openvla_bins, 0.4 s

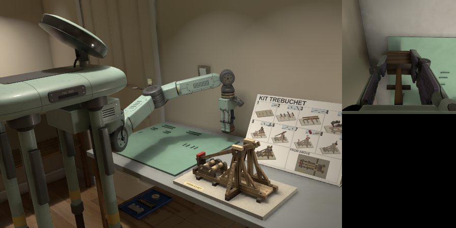R 288 60 1669, 8 96 28, -71 26 -66, 43. Base. Camera 1454, -8 -96 -28

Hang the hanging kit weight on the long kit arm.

128 91 65 128 128 128 67 128 128 128
